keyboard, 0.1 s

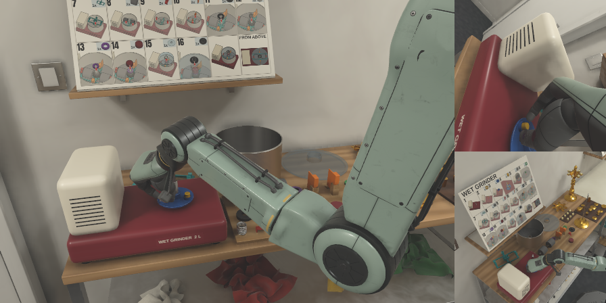R -173 451 707, 14 89 44, -92 -5 40, 10, tips 19 36 149, 21 76 150, 8 53 83, -13 49 74. Base. Camera 562, -1 43 90, 100 3 0

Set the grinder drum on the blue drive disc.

> r6 x1 middle 0 0 1
